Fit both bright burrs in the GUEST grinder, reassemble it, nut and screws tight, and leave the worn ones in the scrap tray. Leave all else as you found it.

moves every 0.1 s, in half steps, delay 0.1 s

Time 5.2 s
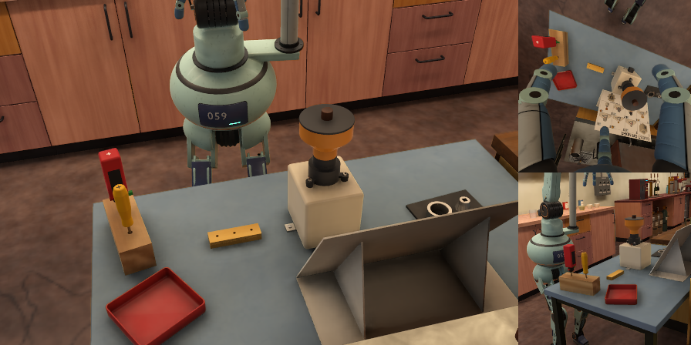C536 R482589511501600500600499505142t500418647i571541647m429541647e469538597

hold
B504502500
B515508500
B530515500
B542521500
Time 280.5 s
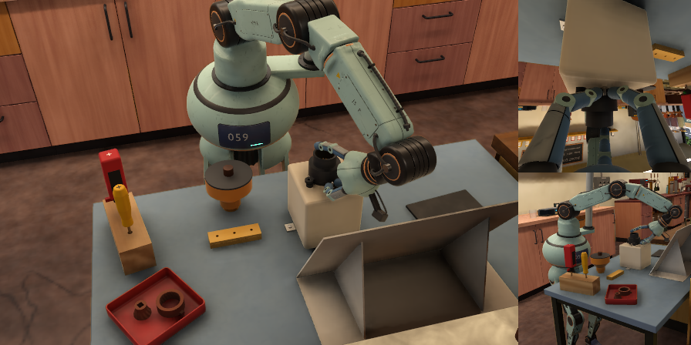C536 R537674483461567563409463483056t500488647i512507647m429541647e522599514

Rt500505499i498499500
Ri498499500
Ri497498500
hold
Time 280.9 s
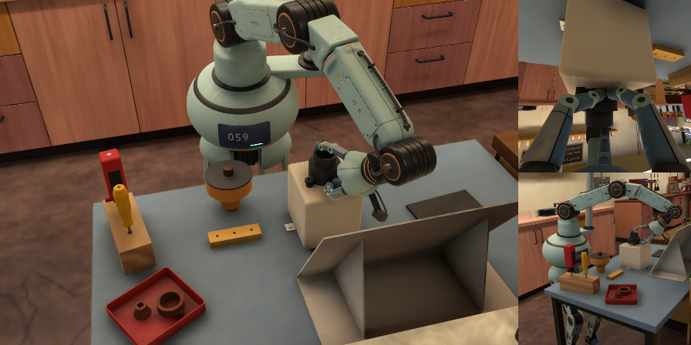C536 R537674483461567563409463483051t500493646i510506647m429541647e522599514

Rt500501499i497498499
Rt500502499i496497498
Ri495497498
Rt500501500i496497498
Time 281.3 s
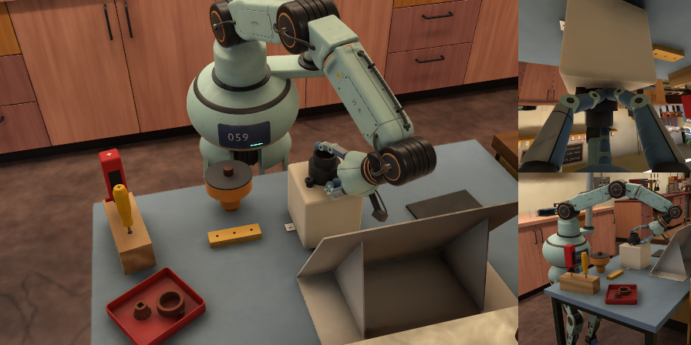C536 R537674483461567563409463483049t500493646i508505647m429541647e522599514

hold
Ri499499499
hold
R501498498i500499500
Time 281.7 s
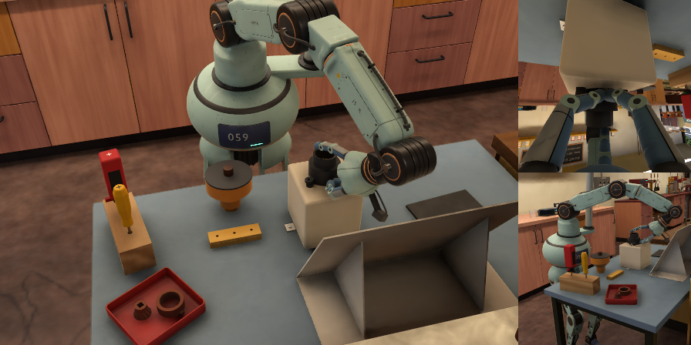C536 R537674483461567563409463483047t500494646i505503645m429541647e522599514

R501496498i501500500
hold
hold
hold
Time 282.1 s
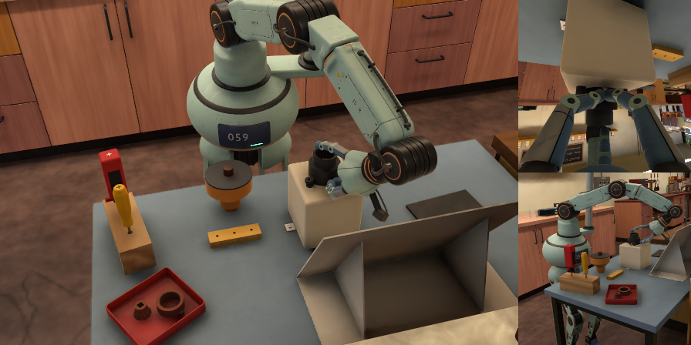C536 R537674483461567563409463483047t500494646i506503645m429541647e522599514

Rt500497500i502501500
Ri502501500
Ri502501500
Rt500497500i502501500
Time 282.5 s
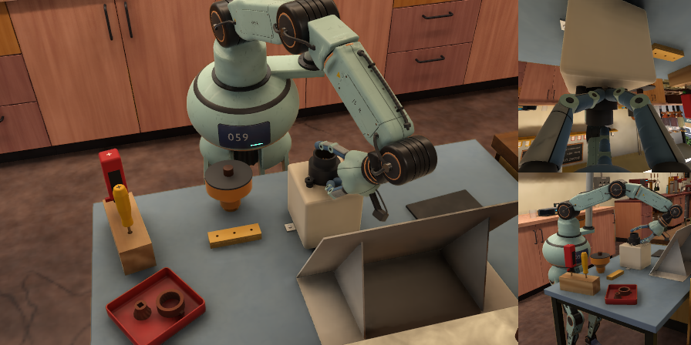C536 R537674483461567563409463483050t500492646i508505646m429541647e522599514

Ri502501500
Rt500497500i502501500
Rt500496500i503501500
Rt500496500i503501500
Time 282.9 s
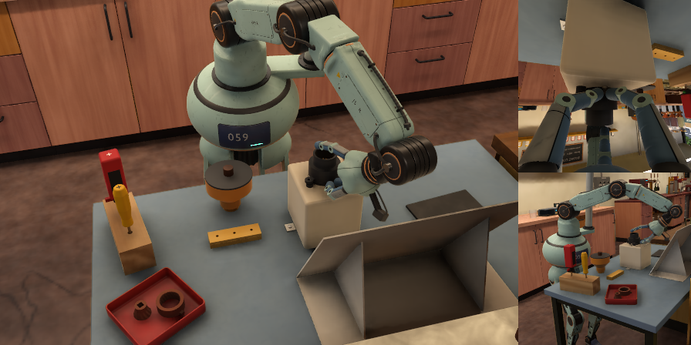C536 R537674483461567563409463483054t500488646i510506646m429541647e522599514

Rt500495501i503502501
Ri503502501
Ri503502501
hold
hold
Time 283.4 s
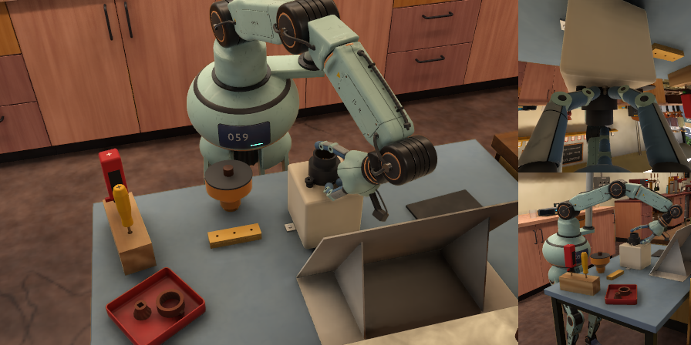C536 R537674483461567563409463483061t500483647i515508647m429541647e522599514

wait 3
R499500502498512499500
R496502502498522499500
R493502503498526499500
R495502504498526499500
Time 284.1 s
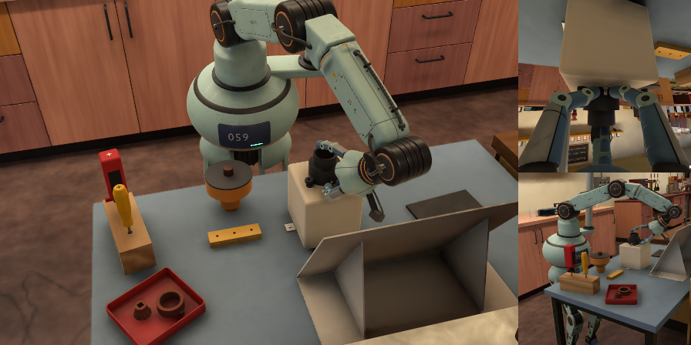C536 R537674484468568566407463493061t500483647i515508647m429541647e519597513

R498500503498516499500
hold
hold
hold
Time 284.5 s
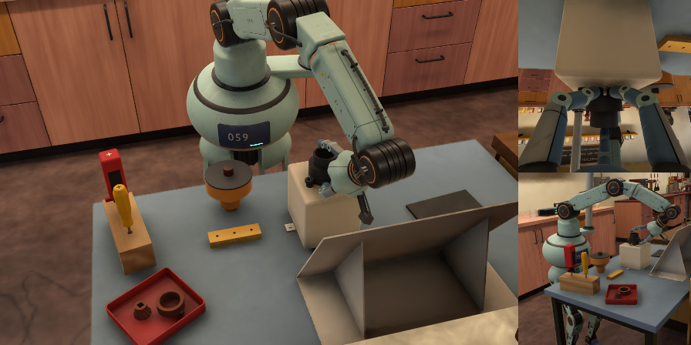C536 R537674484475568568407463502061t500483647i515508647m429541647e518596513

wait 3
R497502500
R496502502
Rt500499500
Rt500498500
Rt500497501
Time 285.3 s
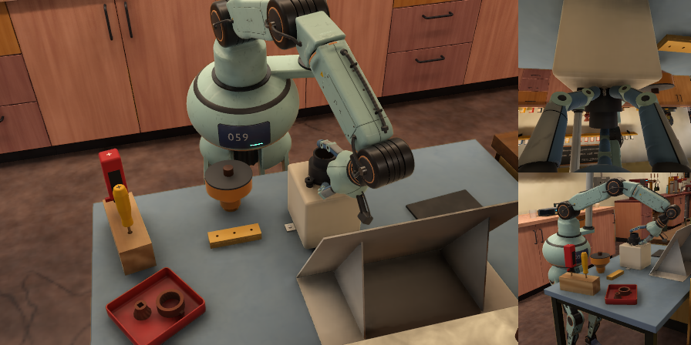C536 R536674484475568568407463502061t500483646i515508647m429541647e517596513

hold
Rt500502501i498499501
Rt500504500i498499500
hold
Rt500504500i497498500
Rt500503500i497498500
hold
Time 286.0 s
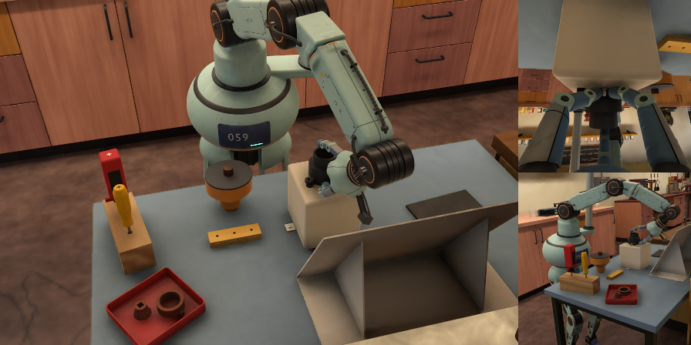C536 R536674484475569568407463502057t500488647i513507647m429541647e517596513

Rt500501500i496498499
Ri495498498
Ri494498498
hold
Ri495499498
Rt500499500i495500498
Ri496501498
hold
Ri496502499
Rt500501500i496502499
Ri495502498
Ri495501498
hold
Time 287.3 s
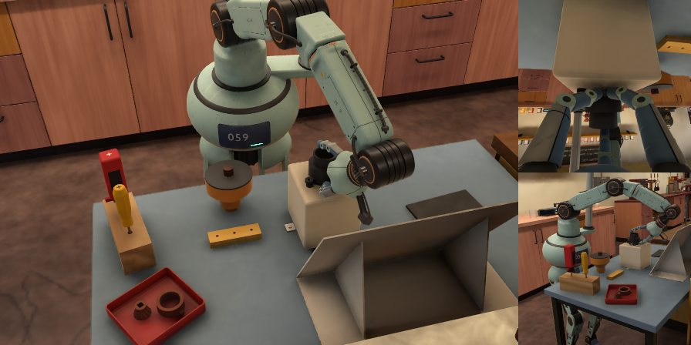C536 R536674484475569568407463502055t500488647i511506647m429541647e517596513

hold
Ri499498500
Rt500500499i502497501
Ri503497501
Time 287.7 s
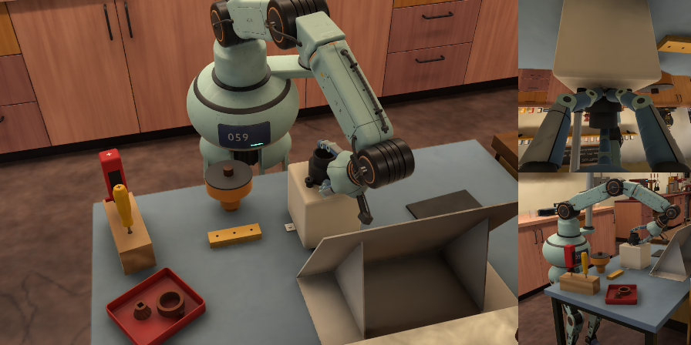C536 R536674484475569568407463502053t500488647i507507646m429541647e517596513

Rt500499499i505498502
Ri506499502
Rt500500501i507499502
hold
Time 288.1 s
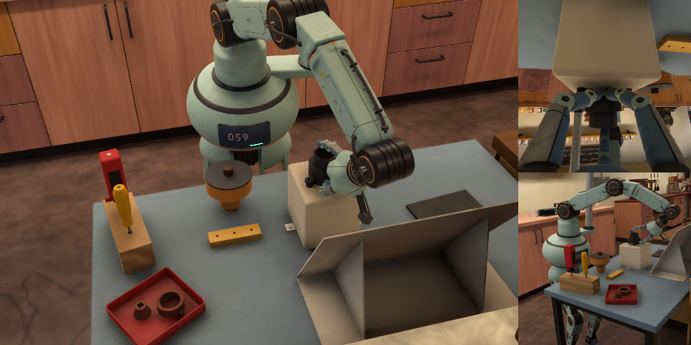C536 R536674484475568568407463502054t500488646i510505646m429541647e517596513

Ri505501502
R500500500i500502501
Ri498503500
R501498498t500501499i496502499
R501496496
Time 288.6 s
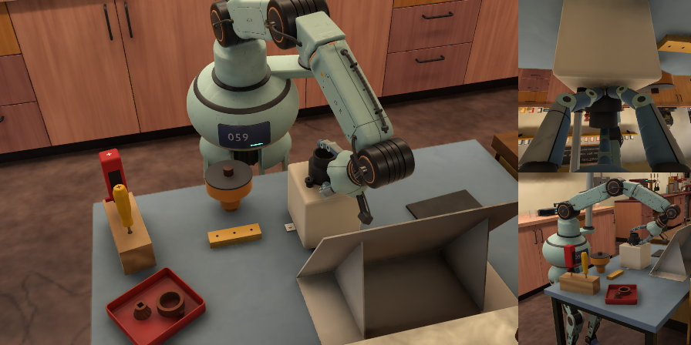C536 R536674484475568568407463502056t500488647i512507648m429541647e517596513

R502498494i497499499
R502498494i499499499
Ri500499500
R501500498t500499501i501499500
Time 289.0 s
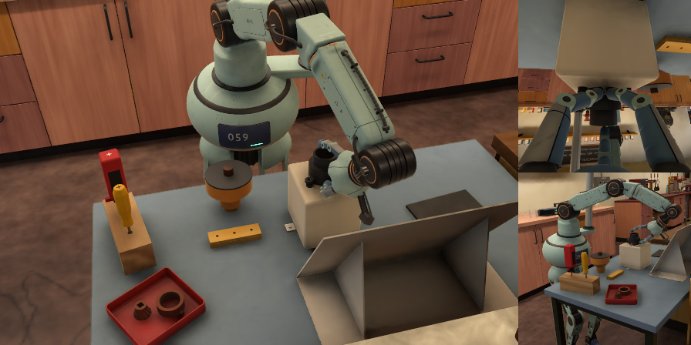C536 R537673483475569568407463502053t500489646i509506646m429541647e517597513

hold
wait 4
R499502502
R499504502
R499504502
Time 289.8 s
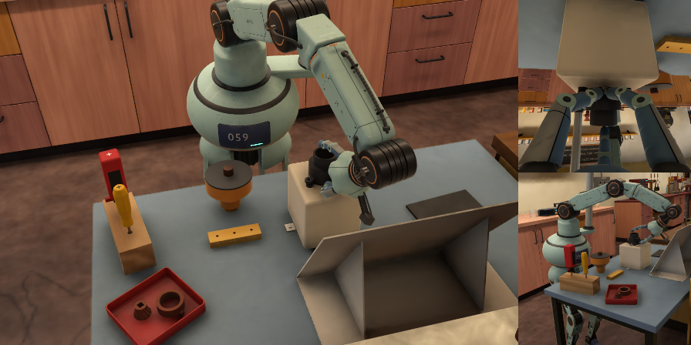C536 R537674483475568568407463502054t500488647i510506647m429541647e518597513

R499504502
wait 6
Rt500502500i499499500
hold
hold
Ri499500500
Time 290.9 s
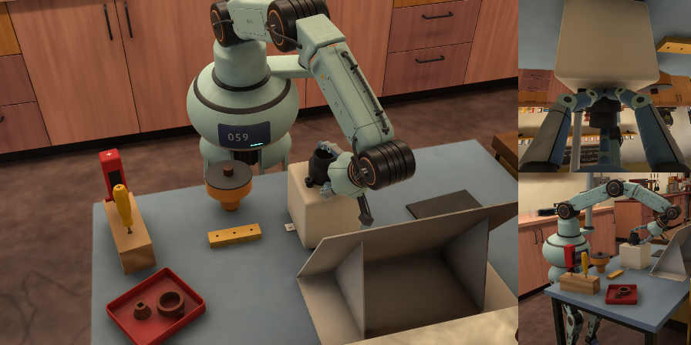C536 R536674483475568568407463502052t500490647i509505647m429541647e517597513

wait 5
R501500498
R502500497
R502498494
R502496494
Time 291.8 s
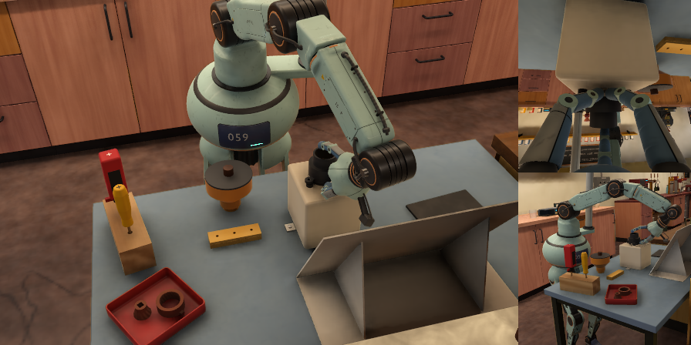C536 R537674482475568568407463502052t500490647i509505647m429541647e518598512

R503494492
R504492491
R502494494
hold
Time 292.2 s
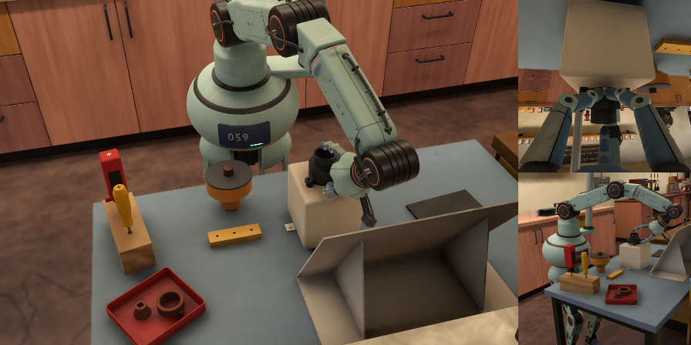C536 R537673481475569568407463502052t500490647i509505647m429541647e518599512

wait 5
Rt500497500i502501500
hold
hold
Rt500497499i502501500
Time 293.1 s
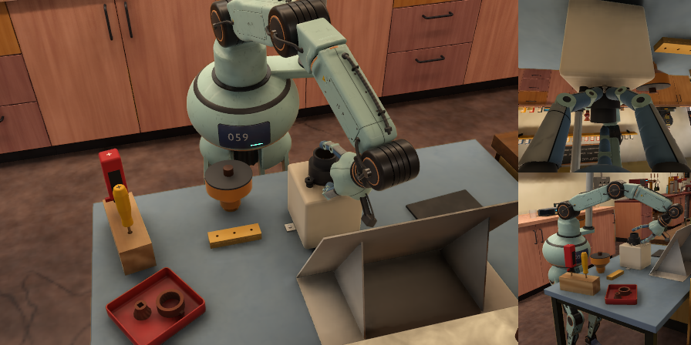C536 R537673481475568568407463502055t500487647i510506647m429541647e518599512

Ri502501500
Rt500497499i502501500
Rt500497500i502501500
Rt500496500i502501500
Rt500495501i502501500
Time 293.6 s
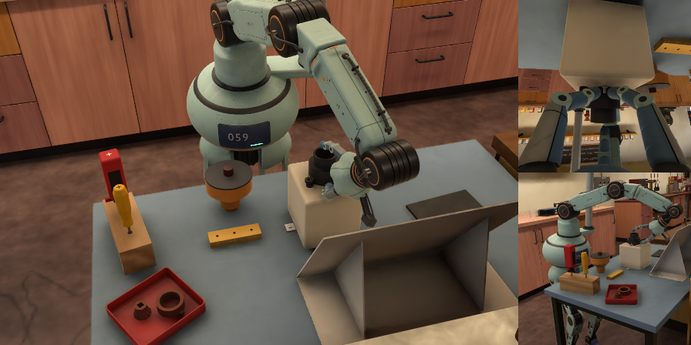C536 R537673481475568568407463502059t500484646i512507647m429541647e518599512

Ri502501500
Ri502501500
Rt500499500i502501500
Ri502501500
R498496499494496498500i503501500
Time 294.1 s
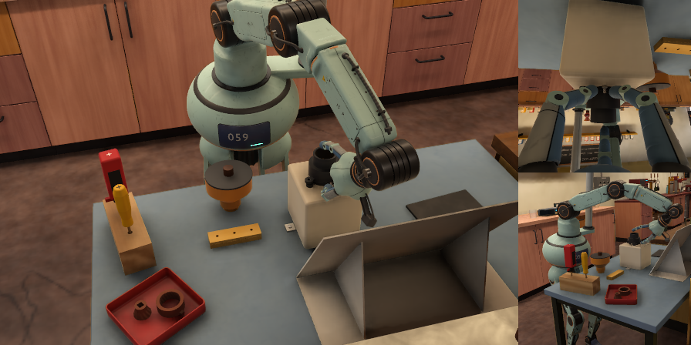C536 R537673481475568568407463502064t500479647i515509647m429541647e518599512

R498492499488492496500i503502500
R498488499485488494500
R498488499482486494500
R498486496479486495500
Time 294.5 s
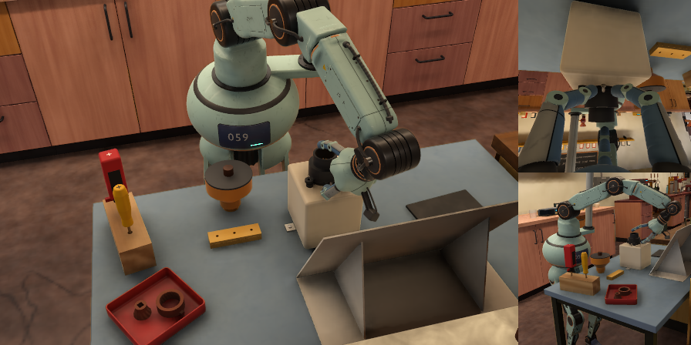C536 R537671480473575560406467499066t500479647i518510647m429541647e518590516

R497484498477484494500
R496482499474482491500
R496482499474482491500
R493482500474482491500
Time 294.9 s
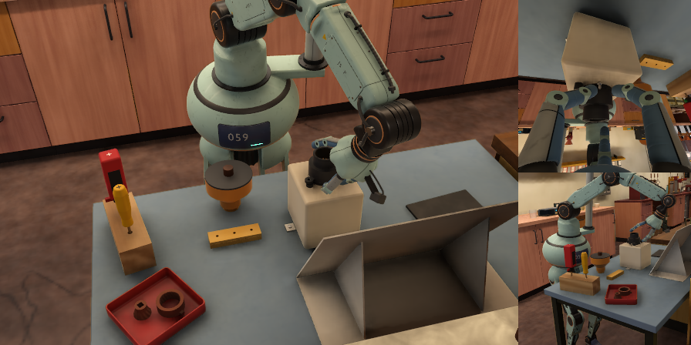C536 R536668479471586542404471493067t500479647i518511647m429541647e516576523

R490484503474480491500
R491486506473480493500
R493490510473482493500
R496498512476484492500
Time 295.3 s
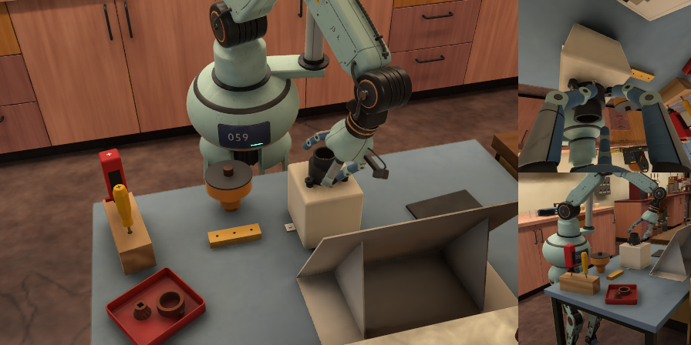C536 R534665479472594520405475484067t500479647i518511647m429541647e512562534

R499506512477484494500
R503510510479484492500
R504510508480486493500
R503510507482488494500
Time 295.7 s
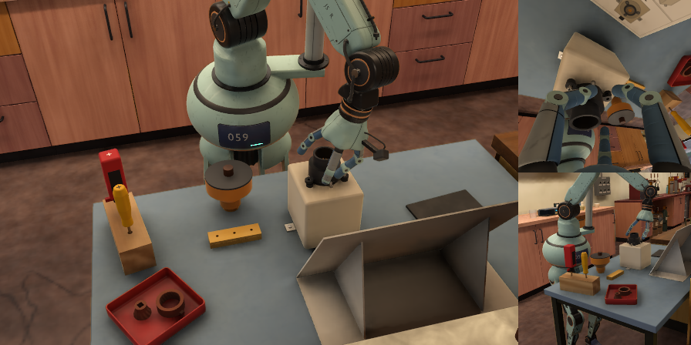C536 R534667481477597501405477477067t500479647i518511647m429541647e509555541

R503508507486490495500
R502504504492494497500
hold
hold
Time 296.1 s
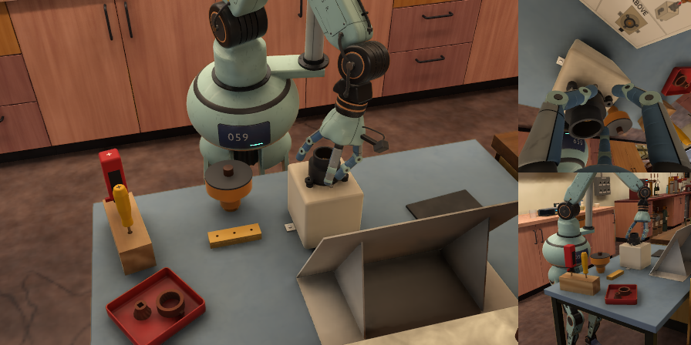C536 R535668482479597491406478473067t500479647i518511647m429541647e508553544

hold
hold
hold
R492504501
R484506501
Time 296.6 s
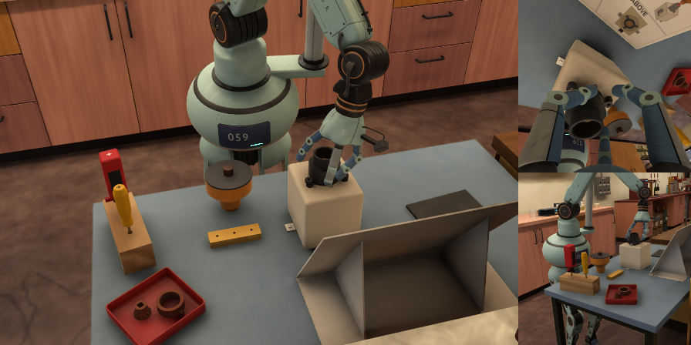C536 R534669482479597491406478473067t500479647i518511647m429541647e508553544

R484506501
R489506502
R496506502
R500506500
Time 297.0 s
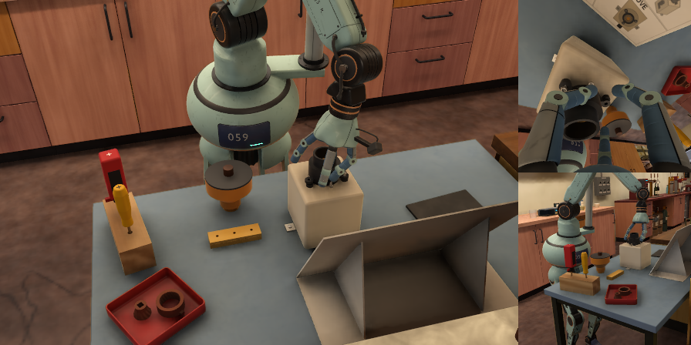C536 R532670482480597491406478473067t500479647i518511647m429541647e507553543

R500506500
hold
R500502500
hold
hold
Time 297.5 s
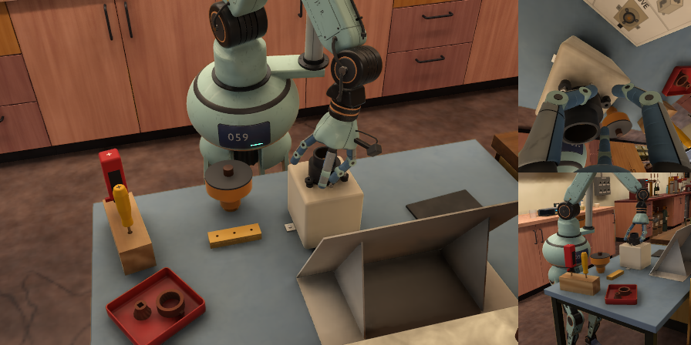C536 R532671482480597491406478473067t500479647i518511647m429541647e507553543

hold
R500500497t500499500
R501502496
R502502494
R503500492
R501500491t500499501
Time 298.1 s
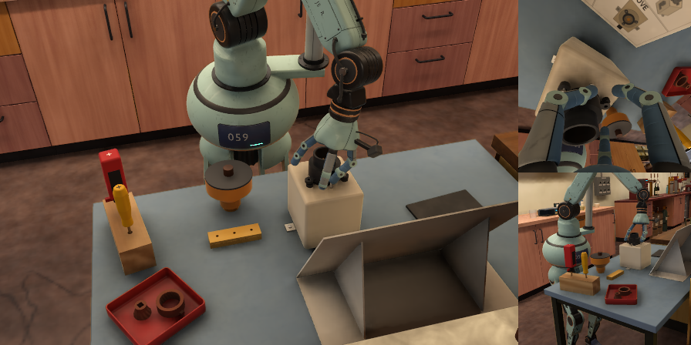C536 R532671481480597491406478473067t500479646i518511647m429541647e508554542

R501502491
R501502491
R503502492
R502502494
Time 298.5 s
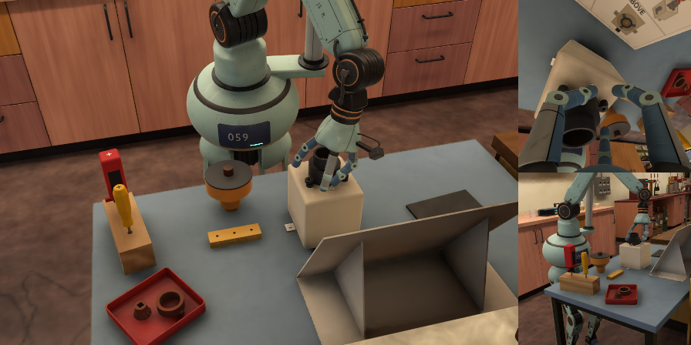C536 R533671479480598491406478473066t500480646i518511647m429541647e508555541

R502502494t500497501
R501502496
R500502497t500496502
Rt500495502
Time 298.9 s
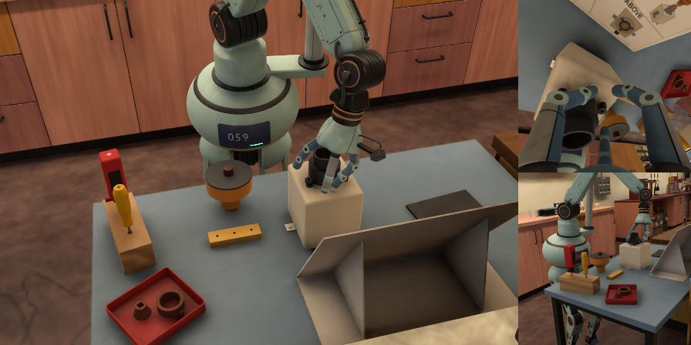C536 R533671478480598491406478473066t500480647i518511647m429541647e508555541

Rt500495502
Rt500494501
hold
R500500500t500495501
R500496500t500497501
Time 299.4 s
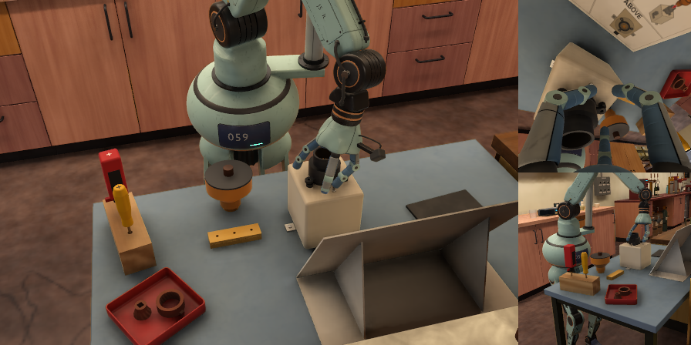C536 R533671478480598491406478473068t500477647i518511647m429541647e508555541

R500492500t500500501
R500490500t500503500
R504492501506500505500t500504499
R507496500515498511500
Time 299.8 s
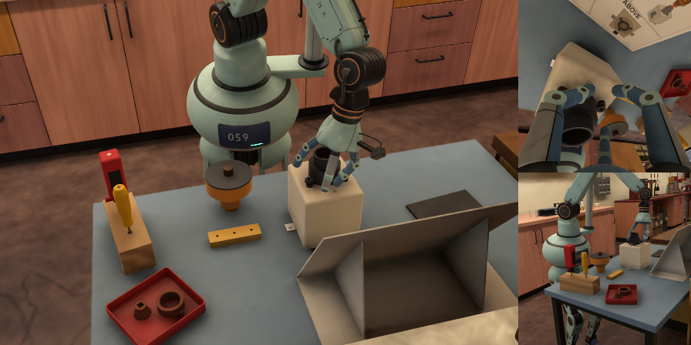C536 R533669478479597492406478473068t500477648i518511647m429541647e508555541

R508500499519498514500
R510500500523498516500
R510500500526498519500
R511500498528498520500
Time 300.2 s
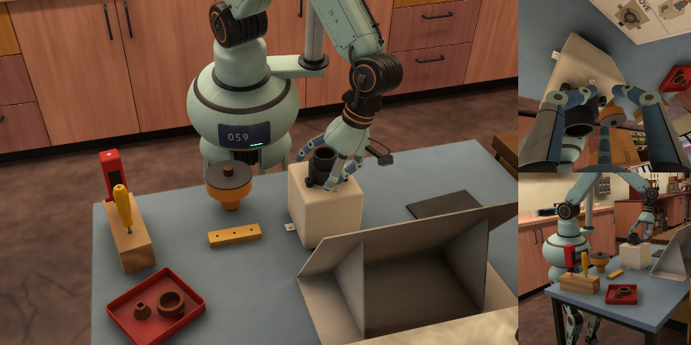C536 R535668479468595506410472467067t500479647i518511647m429541647e514563534

R513502499529498521500
R513502499529498521500
R512504501529496521500
R508506499529496521500
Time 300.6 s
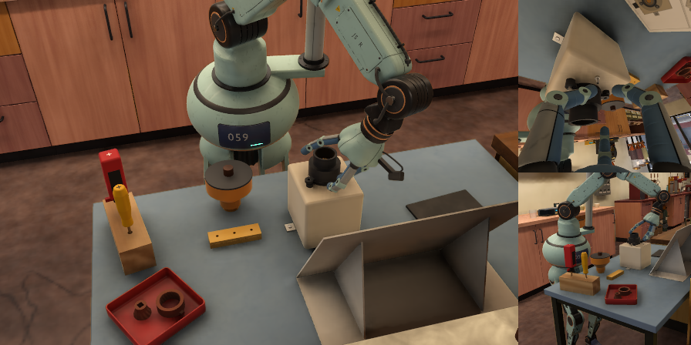C536 R537668479454585525415466459067t500479647i518511647m429541647e522577526

R507510497526498521500
R505510496523498519500
R505510496521498515500
R504508498518498513500
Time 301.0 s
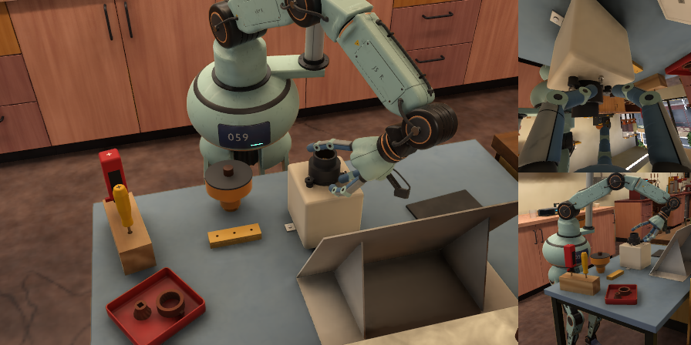C536 R538670479441571539422463450067t500479647i518511647m429541647e529593520

hold
R500502500503500502500
hold
hold
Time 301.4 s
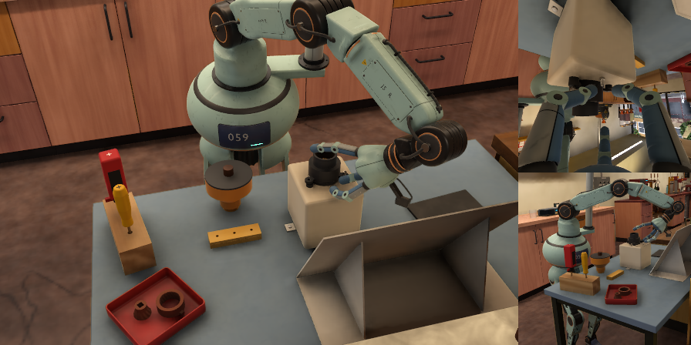C536 R538670479438566543424463448067t500479647i518511647m429541647e530598518

hold
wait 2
Rt500503501i498499501
hold
Rt500504500
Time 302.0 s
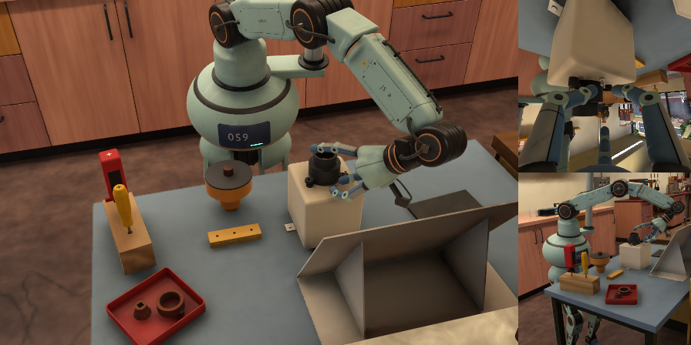C536 R538670479438566543424462448065t500481647i517510647m429541647e530598519

Rt500504499i497498499
Ri497498499
Ri497498499
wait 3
R499506504
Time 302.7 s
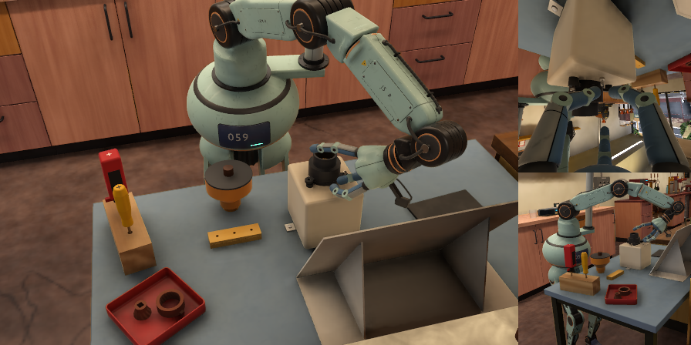C536 R538670479438566543424462448059t500485646i513508646m429541647e530598519

R500512507
R500512507
R499510504
R499510502
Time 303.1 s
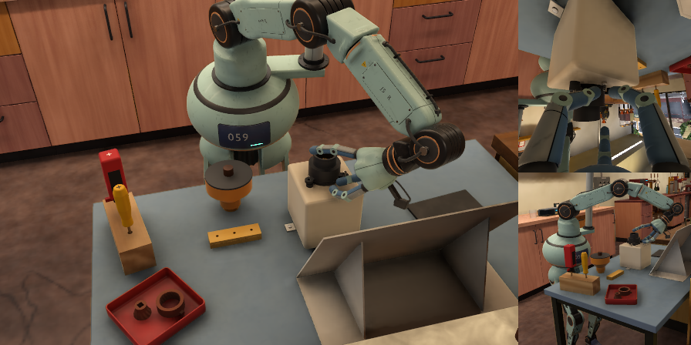C536 R538673481438566543424462448059t500485646i513508646m429541647e530598519

R500508500
hold
R500502500
hold
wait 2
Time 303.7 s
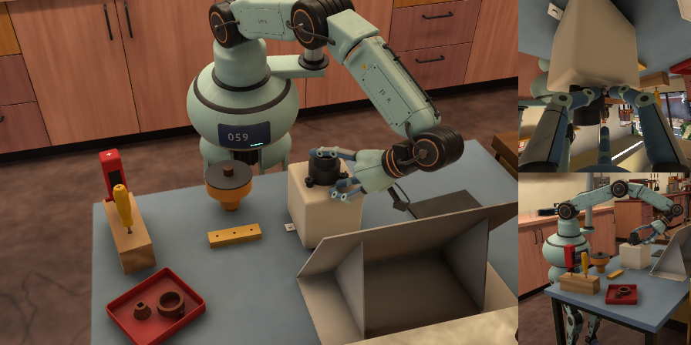C536 R538674481438566543424462448057t500486646i512507647m429541647e530598519

hold
hold
Rt500502500i498499500
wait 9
R500502500
hold
hold
hold
hold
hold
hold
Rt500503500i498499500
hold
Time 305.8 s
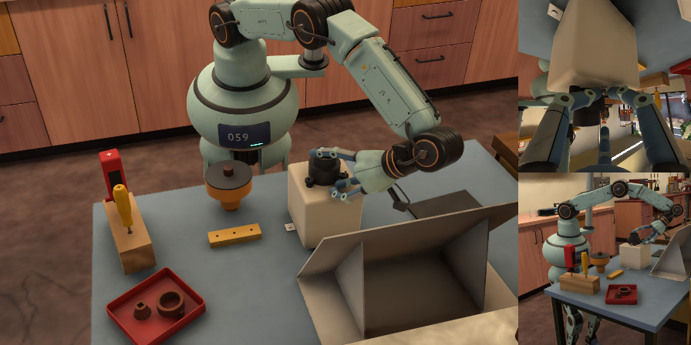C536 R538674481438566543424462448056t500487646i511507646m429541647e530598518

Rt500503500
Ri498499500
hold
hold
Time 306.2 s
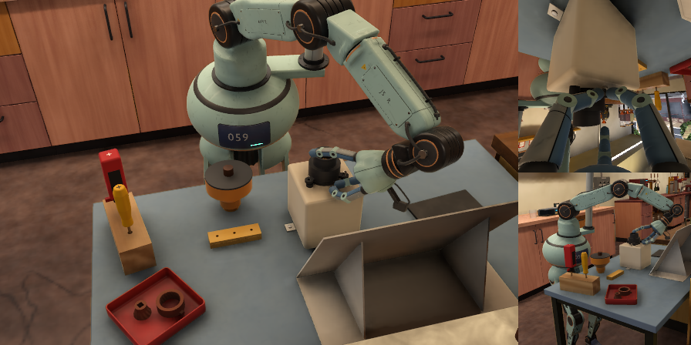C536 R538674481438566543424462448053t500490647i509506647m429541647e530598518

Ri499499500
Rt500501500i498498500
hold
Rt500502500i498497499
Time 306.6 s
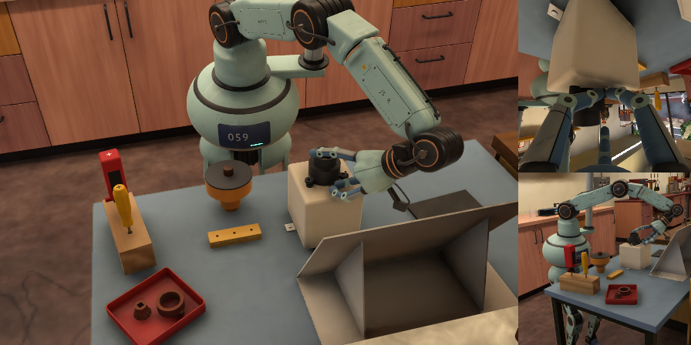C536 R538674481438566543424462448052t500490647i509505647m429541647e530598518

Ri498497498
hold
Ri499499499
R500496500i500499499
